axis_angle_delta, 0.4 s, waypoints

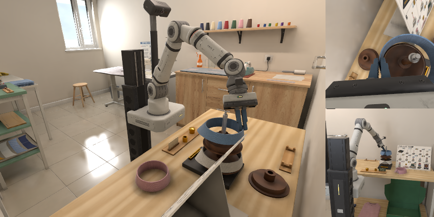R 661 -274 199, 34 -46 -82, -90 -42 -14, 5. Base. Camera 774 -897 500, -56 74 -36, 80 59 -3

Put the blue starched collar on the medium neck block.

position: 0.0 0.0 -0.5; rotation: 0.27 0.94 -0.19 0.1; gripper: 0.0
base: 0.0 0.0 0.0
